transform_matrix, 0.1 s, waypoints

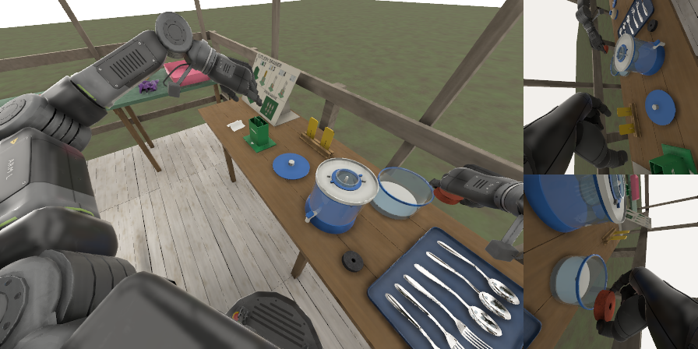R 542 -304 185, 55 -33 -77, 51 86 0, 32, tips 15 15 124, 15 78 125, 6 46 62, -10 43 56, -22 42 51. L 549 288 332, 60 -3 -80, 4 100 0, 45, tips 15 -6 125, 15 -87 126, 6 -44 74, -10 -41 65, -22 -39 60. Base. Head 24 45. Camera 96 33 576, 60 29 -75, 40 -91 -3
right matrix: -0.660 0.507 0.555 0.542 0.387 0.862 -0.327 -0.304 -0.644 -0.001 -0.765 0.185; gripper: 0.032; thumb: 0.015 0.015 0.124; index: 0.015 0.078 0.125; middle: 0.006 0.046 0.062; ring: -0.010 0.043 0.056; little: -0.022 0.042 0.051
left matrix: -0.795 0.042 0.605 0.549 0.032 0.999 -0.027 0.288 -0.606 -0.002 -0.796 0.332; gripper: 0.045; thumb: 0.015 -0.006 0.125; index: 0.015 -0.087 0.126; middle: 0.006 -0.044 0.074; ring: -0.010 -0.041 0.065; little: -0.022 -0.039 0.060
base: 0.000 0.000 0.000
head: 0.417 0.786

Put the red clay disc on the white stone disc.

right matrix: -0.692 0.429 0.581 0.542 0.328 0.903 -0.276 -0.272 -0.643 0.000 -0.766 0.197; gripper: 0.017; thumb: 0.016 0.030 0.122; index: 0.016 0.063 0.123; middle: 0.006 0.044 0.063; little: -0.021 0.041 0.052
left matrix: -0.798 0.035 0.602 0.550 0.030 0.999 -0.018 0.287 -0.602 0.004 -0.798 0.332; index: 0.015 -0.088 0.126; middle: 0.006 -0.044 0.073
head: 0.414 0.786
